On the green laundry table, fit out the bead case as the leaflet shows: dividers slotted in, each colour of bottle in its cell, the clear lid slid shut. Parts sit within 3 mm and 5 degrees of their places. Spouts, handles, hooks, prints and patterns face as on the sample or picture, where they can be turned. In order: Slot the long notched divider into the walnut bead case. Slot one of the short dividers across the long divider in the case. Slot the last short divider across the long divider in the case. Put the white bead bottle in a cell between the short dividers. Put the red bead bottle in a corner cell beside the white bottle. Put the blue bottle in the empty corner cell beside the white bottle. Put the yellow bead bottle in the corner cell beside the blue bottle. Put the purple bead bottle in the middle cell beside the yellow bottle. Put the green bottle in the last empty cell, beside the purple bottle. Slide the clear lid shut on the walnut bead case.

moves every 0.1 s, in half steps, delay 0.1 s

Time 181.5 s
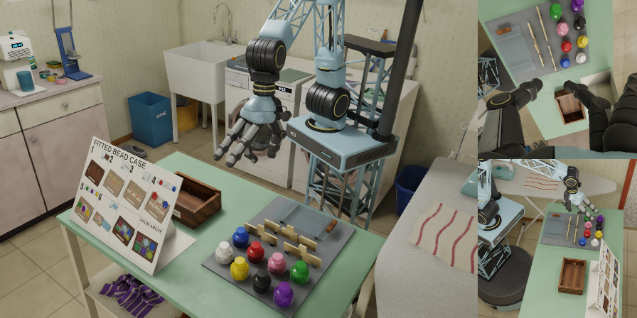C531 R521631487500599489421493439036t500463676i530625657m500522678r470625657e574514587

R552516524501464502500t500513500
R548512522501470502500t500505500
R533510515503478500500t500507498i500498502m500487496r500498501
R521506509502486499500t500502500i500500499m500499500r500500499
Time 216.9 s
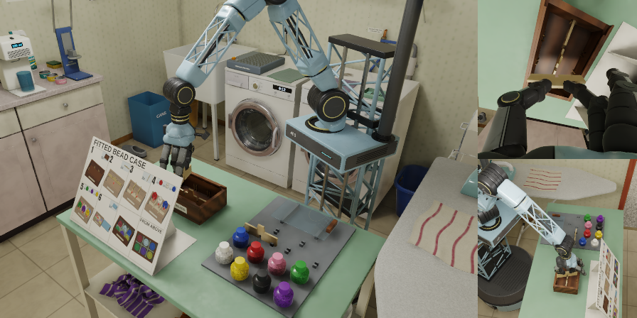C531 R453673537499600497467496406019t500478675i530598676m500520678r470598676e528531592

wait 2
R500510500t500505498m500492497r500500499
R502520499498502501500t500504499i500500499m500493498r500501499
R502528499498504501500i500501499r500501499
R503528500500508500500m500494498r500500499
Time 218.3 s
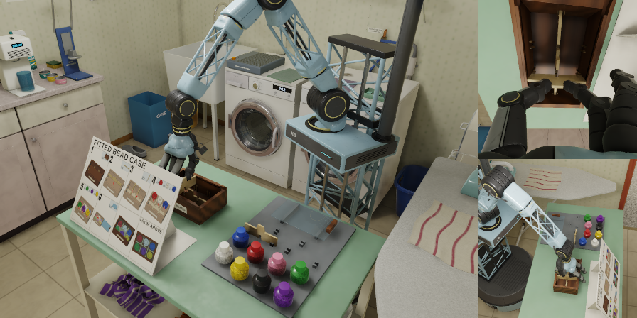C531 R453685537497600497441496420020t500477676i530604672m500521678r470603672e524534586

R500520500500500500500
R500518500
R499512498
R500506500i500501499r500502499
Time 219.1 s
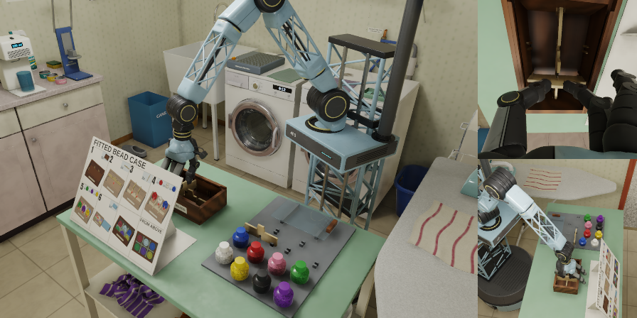C531 R454688537497600497440496420020t500477676i530604671m500520678r470605671e522535585

R500522500
R500522500
R500522500
R499522498
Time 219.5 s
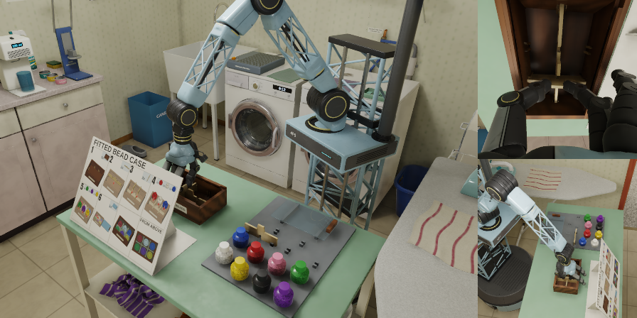C531 R454693537498600497440496420020t500477676i530604671m500520678r470605671e520537584

R500520500
R500522500
hold
R500518497
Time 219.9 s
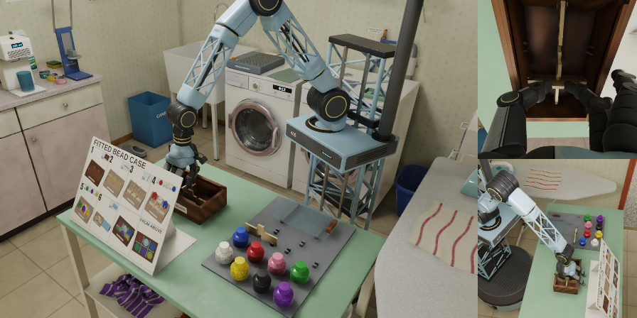C531 R453693537498600497440497420020t500478674i530604671m500522678r470605671e519538583

R500508497
R500498497
R502498499
R500498500
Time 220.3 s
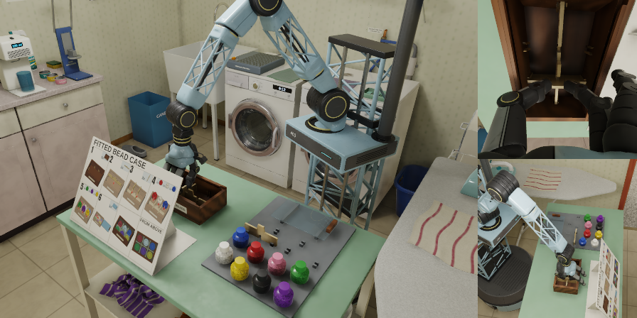C531 R454693537498600497440496420020t500478675i530605671m500521678r470605671e519538583

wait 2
Rm500496499
Rt500501500m500499500
Rt500499500m500501500
hold
Rt500499500m500501500
Rt500499500m500501500
Rt500496500m500503500
Rt500496500m500504500
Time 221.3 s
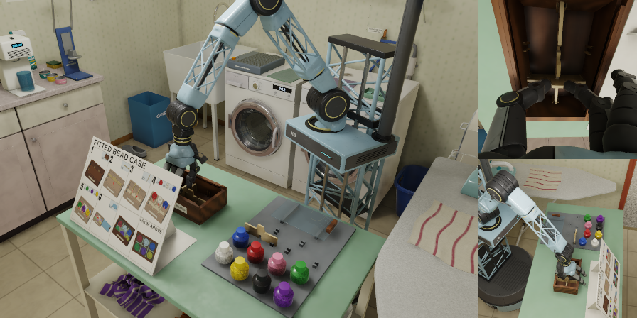C531 R453693537497600497441496420024t500475676i530605671m500523678r470605671e520537584

hold
hold
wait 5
R500498500
R500494500
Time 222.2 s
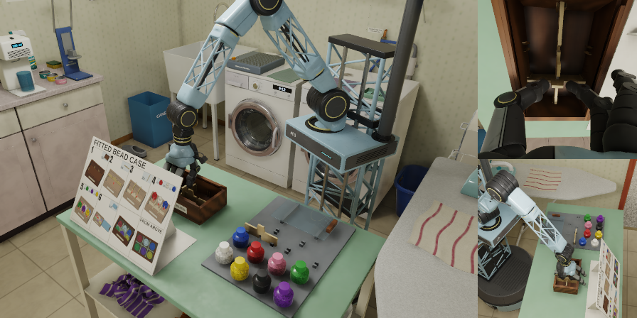C531 R453693537497600497441496420031t500472676i530605671m500526678r470605671e520537584

R495484504i500505497r500505497
R490474507t500499500i500511493r500512492
R482460513i500515490r500514491
R478450518i500514490r500513491
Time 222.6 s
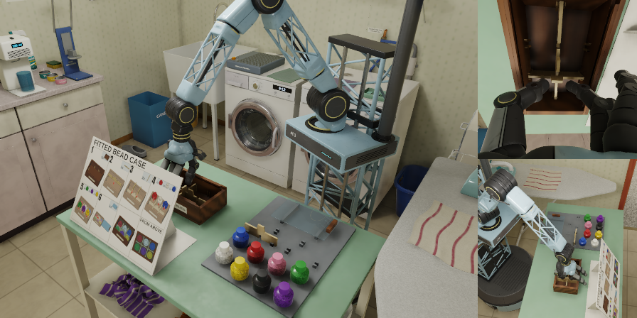C531 R452687538497600497441496420031t500472676i530614665m500526678r470615665e522536586

R482448516r500508493
R488454511i500505496r500504496e514486522
R494470505i500503497r500504496
Rr500505496
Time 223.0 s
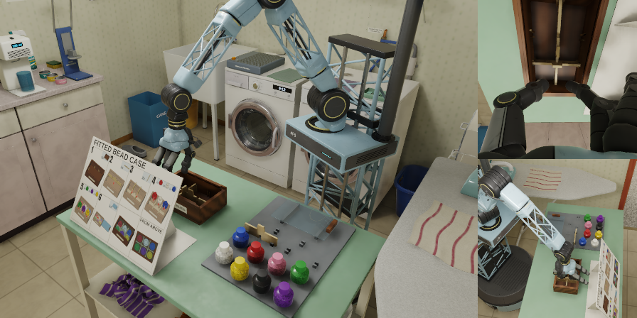C531 R449678541497600496441495420032t500472676i530623658m500526678r470619662e525533590

hold
Rr500505496
R500500500r500502498
hold
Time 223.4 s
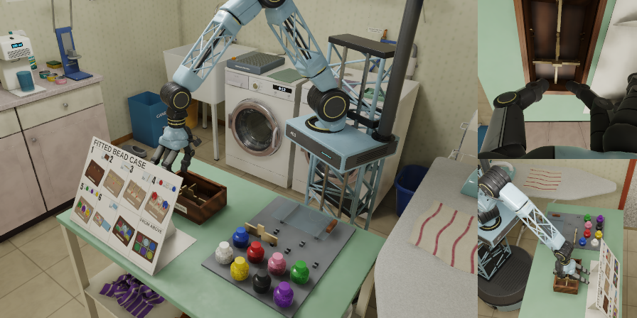C531 R449678541497600496441496420032t500472676i530624657m500526678r470624657e525533590

hold
Rr500502498
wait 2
R508500494500496500500t500499500m500501500
R518500487500492500500
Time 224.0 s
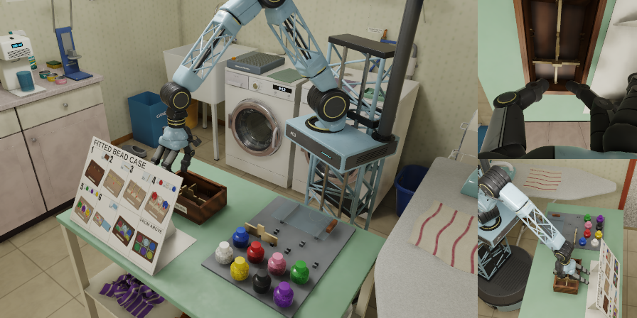C531 R449678540498600496441496419032t500471676i530624657m500527678r470623659e525533590

R533500474500482500500
R546500464500474500500
R557500456500466500500
R562502453500462500500
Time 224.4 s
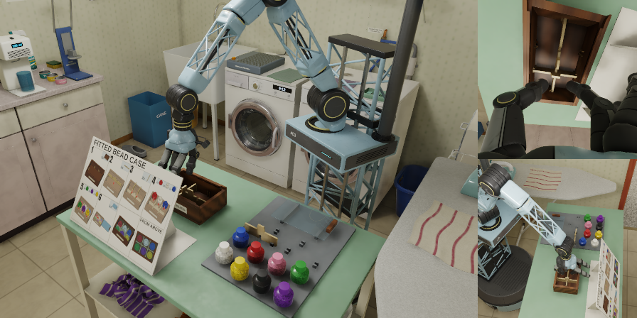C531 R458678533498600496456496410033t500471676i530624657m500527678r470623659e527531589

R563502450500462500500
R563502450500462500500
R562500453500462500500
R560500454499460498500
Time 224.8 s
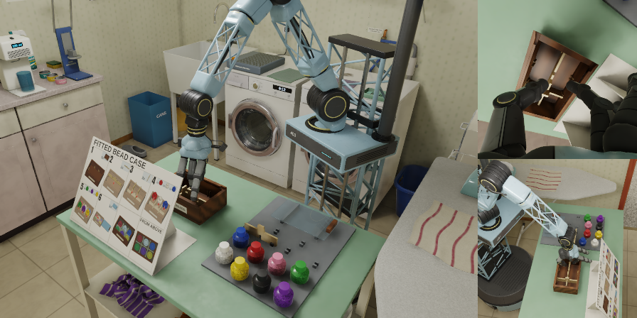C531 R471679523499600496483496402033t500471676i530624657m500527678r470623659e531530586

R559500455499462498500
R559502455500462500500
R560502454500462500500
R559500452500462500500
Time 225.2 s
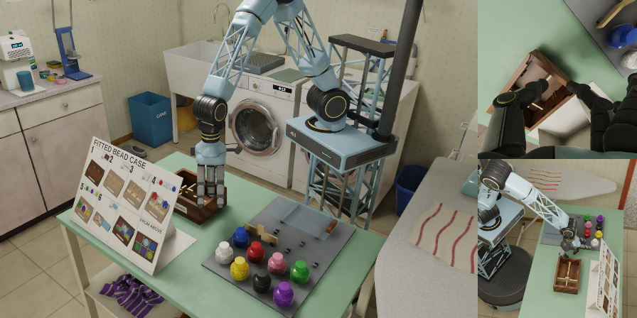C531 R483679513500600496511496401033t500471676i530624657m500527678r470623659e532529584

R558500453500462500500
R560500454500462500500
R560502454500462497500
R560502454499462498500
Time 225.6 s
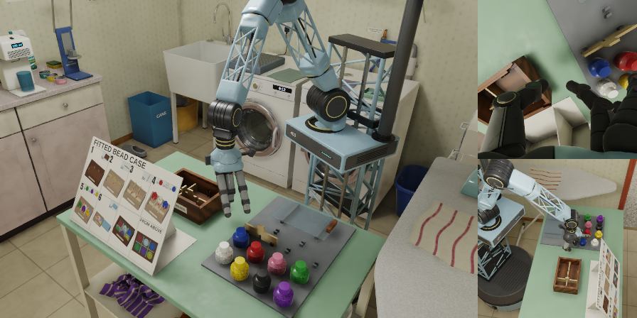C531 R495679503501600496538496408033t500471676i530624657m500527678r470623659e533530580

R560502454500462500500
R562500453500462500500
R563500450500460500500
R561502451499462498500
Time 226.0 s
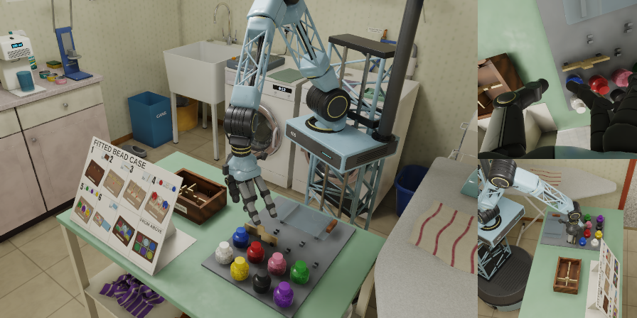C531 R508679493502600497562496422033t500471676i530624657m500527678r470623659e533531576

R560506454499464498500
R554510459500470500500
R538514470500478500500
R523514484500488500500
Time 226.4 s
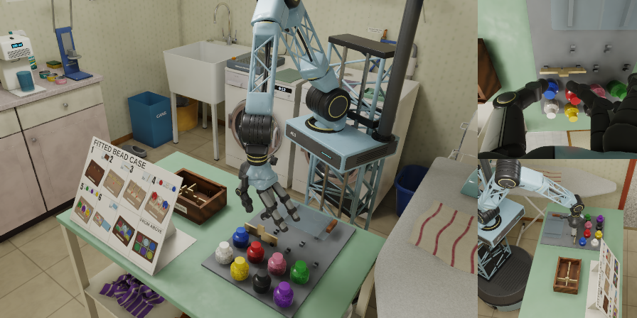C531 R519681484503600497578496438033t500471676i530624657m500527678r470623659e532533570

R508510494
hold
R500500500499500498500
hold
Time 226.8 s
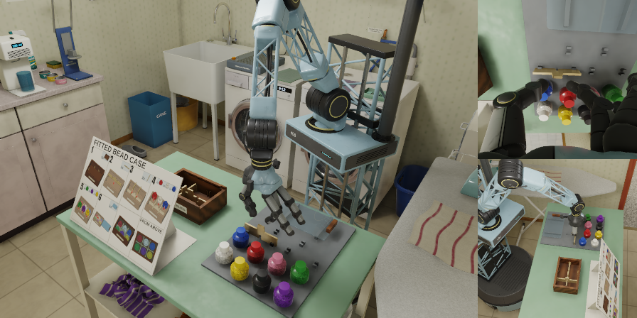C531 R520683483504600497579496439033t500471676i530624657m500527678r470623659e532534569

hold
hold
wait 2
R502510499
R503520498
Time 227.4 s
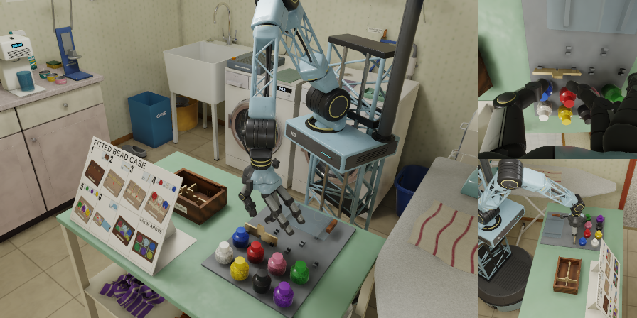C531 R520683483504600497579495439033t500471676i530624657m500527678r470623659e531534568

R504534499
R503542500
R501540502
R500528500
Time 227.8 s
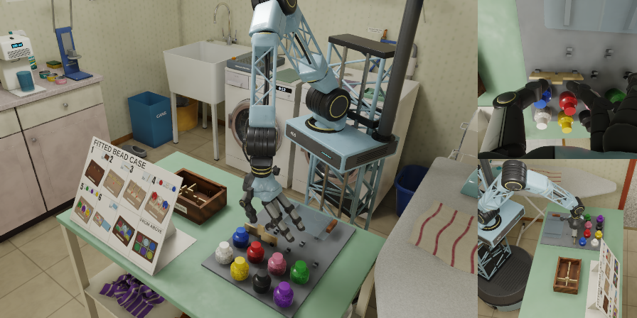C531 R521691483504600497579495439033t500471676i530624657m500527678r470623659e529538564

R500514500
hold
hold
Rt500501500m500498500r500502498
Rt500504500m500494500
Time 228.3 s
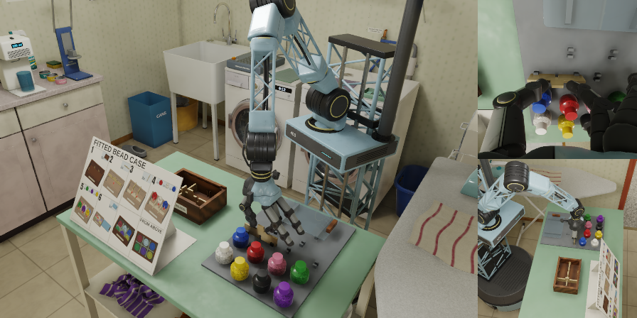C531 R521693483504600497579495439033t500471676i530624657m500527678r470623659e528538563

Rt500508500
Rt500509501m500495500
Rt500504501m500495500
Rt500504500m500499500
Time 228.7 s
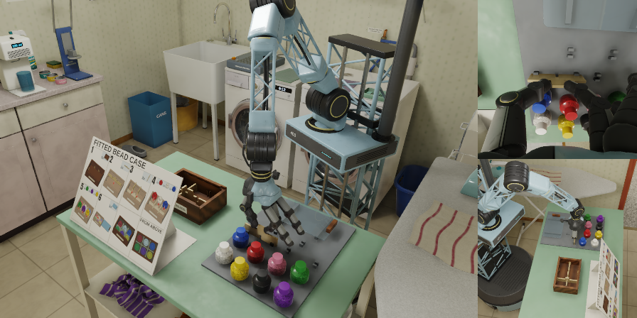C531 R521693483504600497579495439022t500477676i530624657m500522679r470622660e528538563

Rt500501499i500499501m500495498r500502498
Rt500504498i500497503m500491496r500499500
Rt500506498i500493505m500488496r500495504
Rt500506498i500492506r500492506
Rt500506498i500492506r500494505
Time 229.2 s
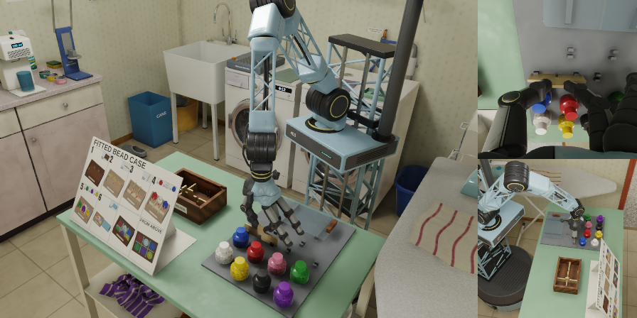C531 R521693483504600497579495439019t500478676i530619661m500521678r470616665e528538563

Ri500492505r500496503
Ri500492505r500498501
R501498502i500492505
R501488502
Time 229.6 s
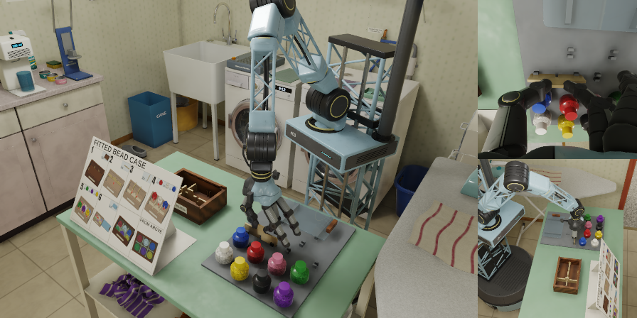C531 R521693483504600497579495439019t500478676i530610667m500521678r470609670e528538563

R498474501i500495503r500496502
R492450506500504500500i500495503r500495503
R483436514500510500500i500495503r500494503
R465444527500522500500i500495503r500495503
